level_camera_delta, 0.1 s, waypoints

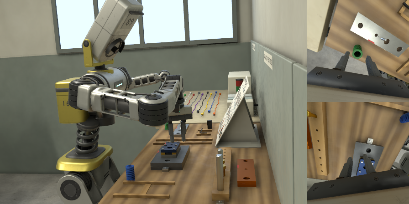R 66 373 1395, 1 100 0, -98 1 -20, 32. L 45 405 2019, 0 100 0, 5 0 -100, 50. Base. Camera 485, -1 16 99, 100 7 0

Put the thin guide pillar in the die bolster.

R548475402499511501500 L500500500 B500500500
